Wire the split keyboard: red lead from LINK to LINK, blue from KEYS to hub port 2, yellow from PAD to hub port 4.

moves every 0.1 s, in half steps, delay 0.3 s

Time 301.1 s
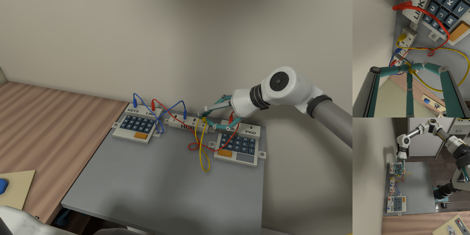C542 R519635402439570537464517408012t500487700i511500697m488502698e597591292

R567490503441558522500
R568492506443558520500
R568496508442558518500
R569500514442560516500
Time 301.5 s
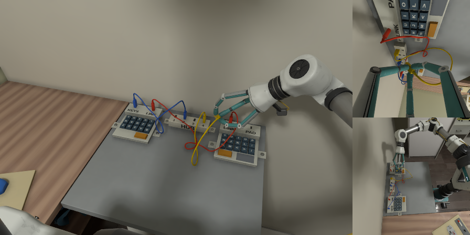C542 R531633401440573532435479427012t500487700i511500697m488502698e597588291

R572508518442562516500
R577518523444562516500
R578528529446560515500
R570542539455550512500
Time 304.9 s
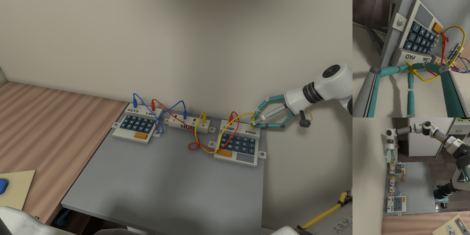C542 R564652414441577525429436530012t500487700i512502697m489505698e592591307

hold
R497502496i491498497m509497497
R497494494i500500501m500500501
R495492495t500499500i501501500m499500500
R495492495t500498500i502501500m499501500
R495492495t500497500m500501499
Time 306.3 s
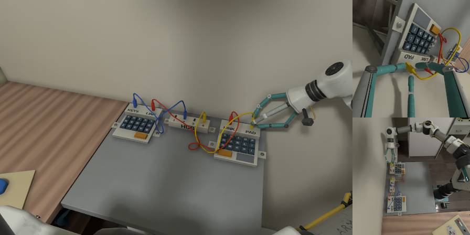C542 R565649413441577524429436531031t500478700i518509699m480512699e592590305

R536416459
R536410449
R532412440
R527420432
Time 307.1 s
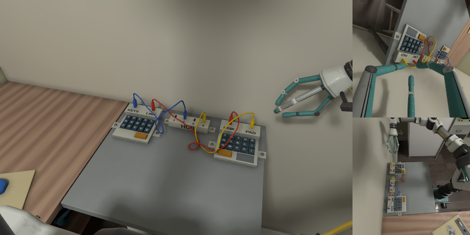C542 R577624399441577525429436531032t500478700i519510700m480511700e596582294

R501482482
Re498492502
hold
hold
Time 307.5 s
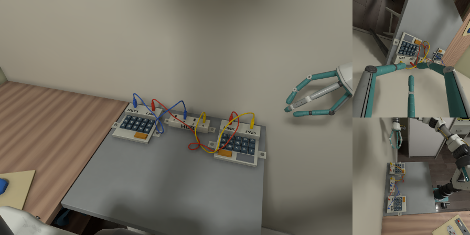C542 R580616390442577525429436531032t500478700i519511700m480511700e598580288

hold
hold
hold
hold
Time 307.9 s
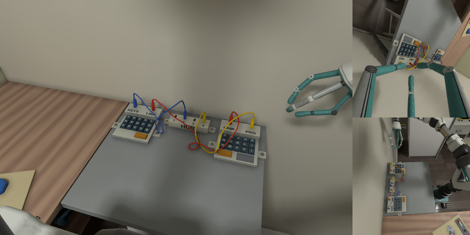C542 R580615389441577524429437531032t500478700i519511700m480511700e598579287

hold
hold
hold
hold
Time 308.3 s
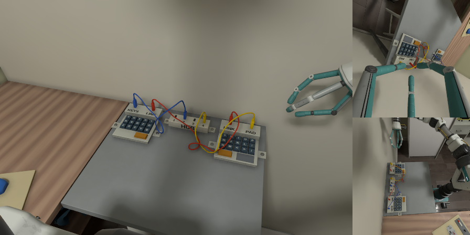C542 R580615389441577524429436531032t500478700i519511700m480511700e598579287

hold
hold
hold
hold
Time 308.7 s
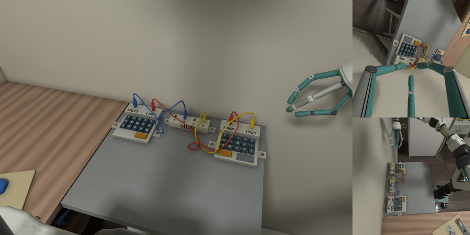C542 R580615389441577524429436531032t500478700i519511700m480511700e598579287

done
